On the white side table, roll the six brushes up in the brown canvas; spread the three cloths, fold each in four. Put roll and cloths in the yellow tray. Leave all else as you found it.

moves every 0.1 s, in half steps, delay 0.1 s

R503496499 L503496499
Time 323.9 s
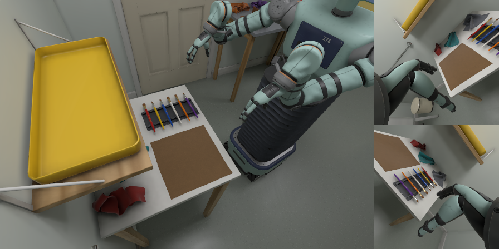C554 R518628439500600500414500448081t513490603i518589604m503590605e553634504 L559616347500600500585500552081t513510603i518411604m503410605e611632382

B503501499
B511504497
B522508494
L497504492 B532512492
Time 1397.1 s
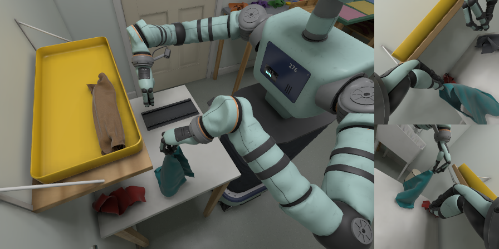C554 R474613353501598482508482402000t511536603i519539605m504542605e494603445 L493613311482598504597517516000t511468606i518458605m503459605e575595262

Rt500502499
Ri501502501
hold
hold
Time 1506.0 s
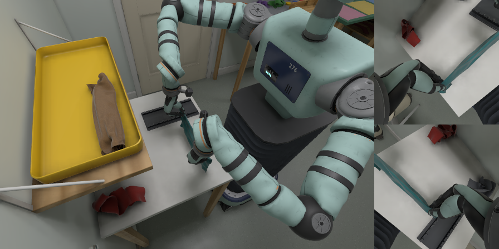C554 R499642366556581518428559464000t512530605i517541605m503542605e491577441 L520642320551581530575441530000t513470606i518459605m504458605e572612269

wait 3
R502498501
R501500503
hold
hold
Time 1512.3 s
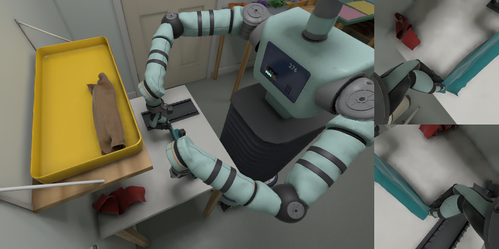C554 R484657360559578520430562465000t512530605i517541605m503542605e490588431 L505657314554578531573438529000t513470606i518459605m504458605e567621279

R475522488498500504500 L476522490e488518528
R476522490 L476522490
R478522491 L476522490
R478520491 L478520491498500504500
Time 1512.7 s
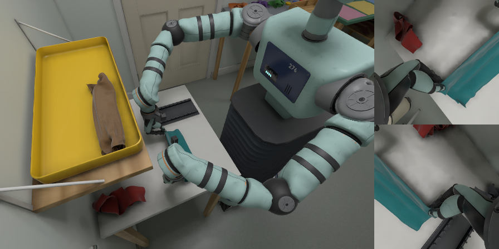C554 R479663358559579519429561465000t512530605i517541605m503542605e491592427 L499663311553579531573439529000t513470606i518459605m504458605e565624284

R479518492498500504500 L480518490
R482518491 L482516491
R482516491 L482516491
R482514491 L481516493500500504500
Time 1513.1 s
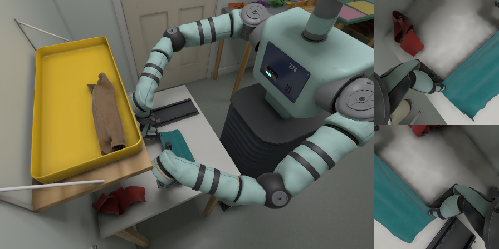C554 R474668355558579519429560464000t512530605i517541605m503542605e492596423 L494667309553579531574439529000t513470606i518459605m504458605e562624287

R482514491498500504500 L482514491
R484514492 L484512492
R487512494 L487510494
R490508497 L491506496
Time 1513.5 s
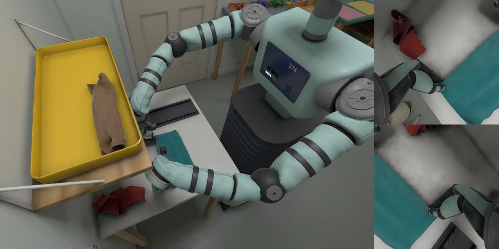C554 R469672353557580518428559464000t512530605i517541605m503542605e493600418 L490671307552580531575440529000t513470606i518459605m504458605e559623291

R495504497 L495502497496500503500
R498500499 L498500499
R502498501499500502500
hold
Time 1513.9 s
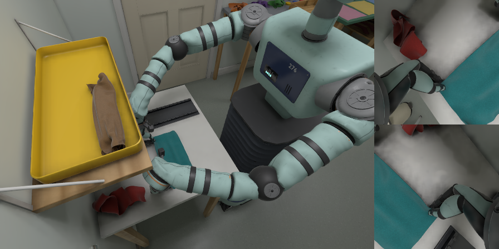C554 R468673352557580518428559464000t512530605i517541605m503542605e494601416 L488673306551581530575442530000t513470606i518459605m504458605e558622292

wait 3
R502494501
hold
hold
R504496502
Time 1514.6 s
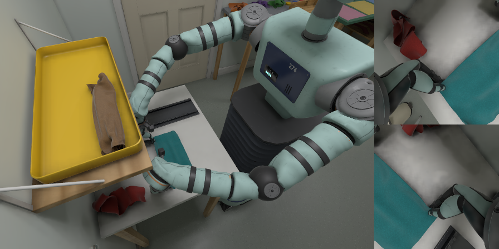C554 R468673352557581518428559464000t512530605i517541605m503542605e494601416 L488673306551581530576442530000t513470606i518459605m504458605e558622292

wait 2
Rt503520492i499489495m501495497 Lt502478492i498512495m500503498
Rt502509496i501501499m500504499 Lt500491496i499500499m499495500
Rt501495499i500514501m500513500 Lt500505498i500487501m499486500
Rt500489500i499518501m500515500 Lt499510499i500483501m499484501
Rt500486500i499518500m500514500 Lt500513500i499481500m500487501
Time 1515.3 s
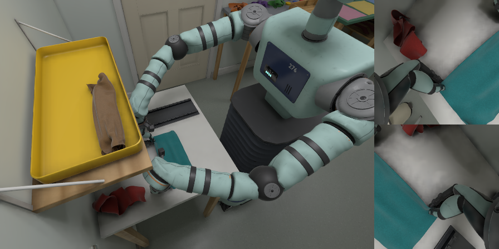C554 R468673353557581518428559464000t512532604i519543605m503546605e494601416 L488673306551581530576442530002t513469605i518457606m503453605e558622292

Rt500492500i499509500m500513501 Lt500509500i500490499m500489501
Ri499505500m500511502 Lt500503500m500490501
Ri499503500m500511502 Li500496500m500491501
Li500497500m500491502
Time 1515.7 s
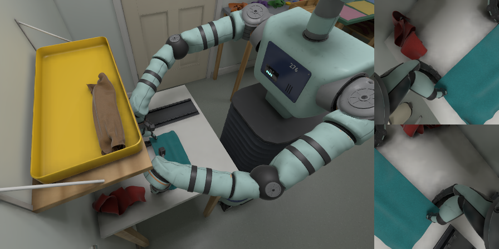C554 R468672353556581518427558464024t513520604i518558605m503555604e494601416 L489672306550581529576442530024t513480604i518442605m503445604e558622292

Rm500511502 Li500497500m500490502
Ri500503501 L500502500503500499500
R500502500m500512503 Lm500490502
L502502501m500490503
R502500501m500511503 L502500501m500490503
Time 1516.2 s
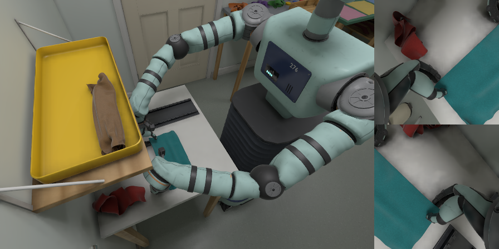C554 R468672353556581518427558464025t513520604i517559605m504557604e494601416 L488672306550581530576442530026t513480604i518441605m504443604e558622292

Rm500511502 Li500499501m500490503
R502500501i500501500m500510502 L500500500i500501500
L502498501
R501498503i500499500 L502498501
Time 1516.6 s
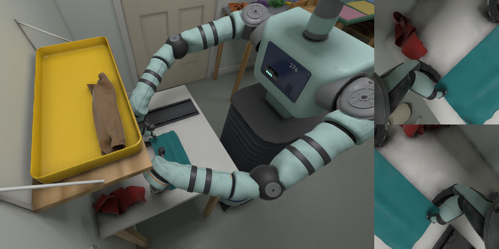C554 R468671353556581518427558464027t513520604i517560606m504559605e494600416 L488671306550581530576442530027t513480604i518440605m504441605e558622292

R499496502i500498500 L501496498500502500500i500501500
R497496501500500500500 L501496498502504501500
R496496500498500504500m500506502 L497494496503510504500m500494501
R493494501496498504500 L496492494501516507500m500495501
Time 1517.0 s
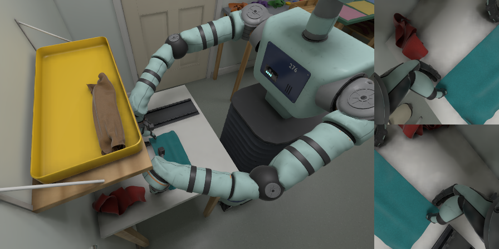C554 R467671352556581518427558464028t513520604i517559605m504562606e494600416 L488671306550581529576442529028t513480604i518441605m504438606e558622291

R490492502495496506500m500503501 L495492493502520510500m500497500
R490490502492496507500m499501500 L495490493504522511500m499500500
R493488501492498507500m499497499 L495488493504524511500m500505499
R496486503494498508500m500494499 L497486496502526510500m500506499
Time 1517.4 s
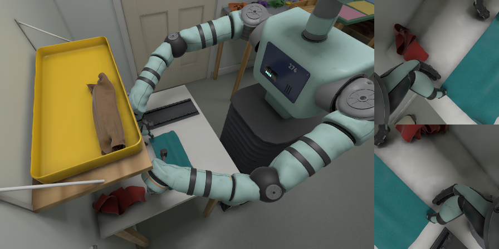C554 R464670352552584516426553460030t513520604i517559605m504566607e493599419 L486670304549584524583447516030t513480604i518442605m503434607e558621290

R499484502494496508500t500493501i500507500m500501499 L501484498503526513500t500507500i500493500m500499499
R504482502491496509500 L504480502503526513500
R505478503491498509500t500494500m500504499 L507476504503526513500
R506474505493498510500e495480520 L509470504504528513500
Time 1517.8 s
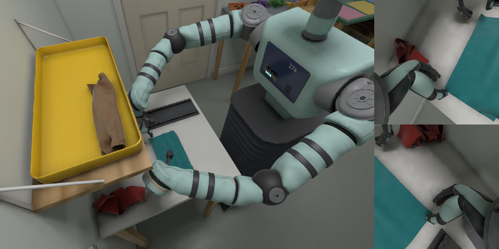C554 R464667352546588512423546455036t513516605i517563606m503564606e492598423 L485667303545588516589455497035t512484605i518437605m503436606e560622289

R509470504493496510500 L511468505504530513500
R512468504491496509500 L511468505504530513500
R513472504491496509500 L511472505503530513500
R513476506494496508500 L513478506503530513500
